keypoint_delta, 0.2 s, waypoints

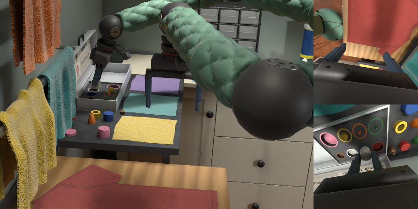R -198 614 1780, -25 97 3, -10 0 -100, 31. L 59 456 1170, 0 100 0, -99 0 10, 110. Base. Camera 708, 2 37 93, 100 -4 0

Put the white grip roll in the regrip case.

R492505535499500495499500504 L500500500 B500500500
